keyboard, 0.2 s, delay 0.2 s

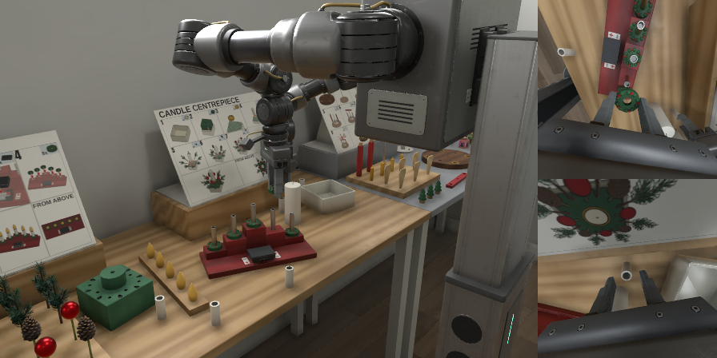R 33 577 1387, 0 100 0, 62 0 78, 42. L 9 463 1150, -1 100 0, -32 0 95, 39. Base. Camera 1432, -1 36 93, 100 2 0

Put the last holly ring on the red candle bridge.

L> f1 x39
